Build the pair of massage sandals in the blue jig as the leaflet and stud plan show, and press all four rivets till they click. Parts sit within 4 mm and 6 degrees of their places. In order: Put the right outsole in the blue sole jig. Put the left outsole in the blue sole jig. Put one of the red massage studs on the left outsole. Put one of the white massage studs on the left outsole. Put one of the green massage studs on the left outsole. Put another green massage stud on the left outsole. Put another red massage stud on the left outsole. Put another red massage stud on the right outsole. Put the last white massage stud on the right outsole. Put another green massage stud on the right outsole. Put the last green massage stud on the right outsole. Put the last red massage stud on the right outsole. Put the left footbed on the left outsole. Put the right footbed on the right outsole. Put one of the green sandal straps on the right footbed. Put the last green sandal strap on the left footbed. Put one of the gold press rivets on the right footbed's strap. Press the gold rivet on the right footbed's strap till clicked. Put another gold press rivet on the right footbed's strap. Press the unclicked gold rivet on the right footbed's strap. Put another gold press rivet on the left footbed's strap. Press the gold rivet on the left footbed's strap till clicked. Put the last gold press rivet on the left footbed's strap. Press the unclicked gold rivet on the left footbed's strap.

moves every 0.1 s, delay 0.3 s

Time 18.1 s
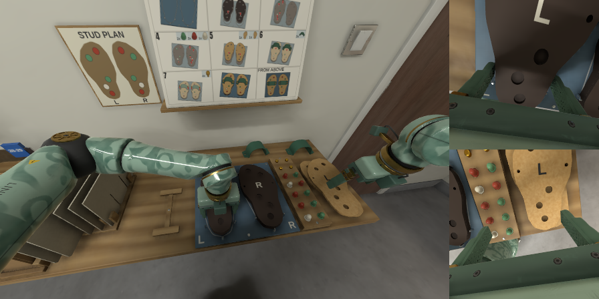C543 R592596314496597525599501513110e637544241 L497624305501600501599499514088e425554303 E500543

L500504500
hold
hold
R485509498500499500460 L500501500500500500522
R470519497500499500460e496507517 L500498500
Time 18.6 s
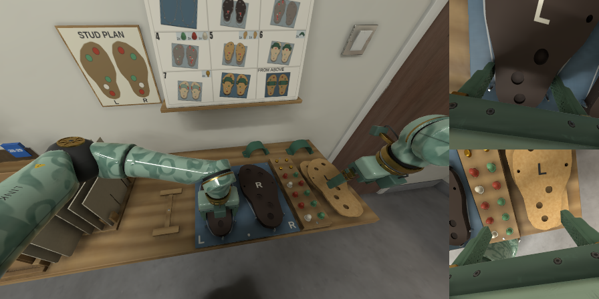C543 R592596314496597525599501513110e637544241 L497628305501600501599499514088e426556302 E500543

R462524496500500500460 L499484500
R459526496500500499462 L497469499
R461527495 L486464498501500500500
R466525496 L472467498502500500500
R477523497 L462475498503500500500
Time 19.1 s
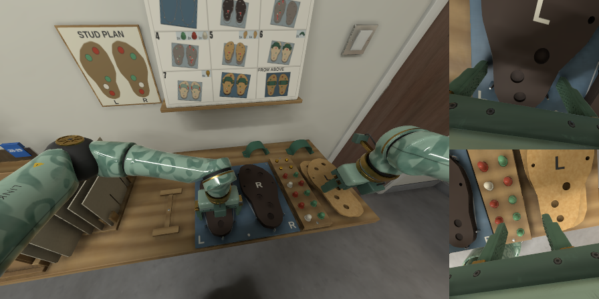C543 R579604313496597525599500514039e634549252 L496623305501600501599499514110e425552303 E500543

R489521498 L456481498503500501500
R497512499 L454483497503500501500
R499503499 L453483497503499501500
L453484497503499501500
L453484497503500501500
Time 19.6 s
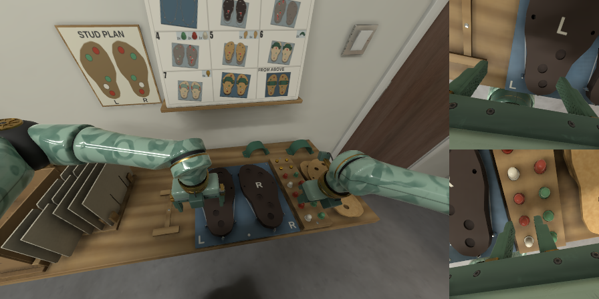C543 R566618311496597525599500514032e630557259 L478608305501600507599498514110e404541296 E500543

L457485498502500501500
L462486498502500501500
L469489498502500501500
L477492498
L487495499501500501500
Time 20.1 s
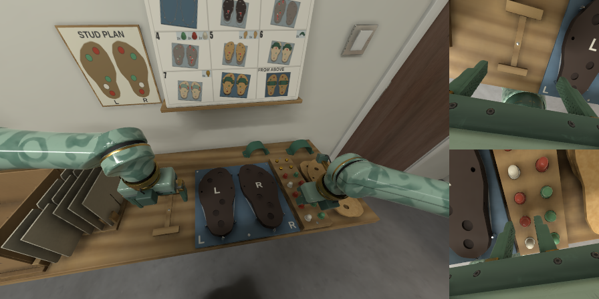C543 R565618311496597525599500514032e630557259 L454599304500599512599498514110e382536279 E500543

hold
hold
L500500500
R500501500
R500506500
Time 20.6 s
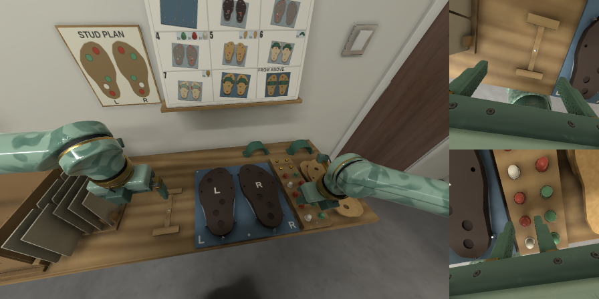C543 R565618311496597525599500514032e630557259 L445596303499599515599499514110e377535273 E500543

R500511499
R500513499
R500511499
R500507499
hold
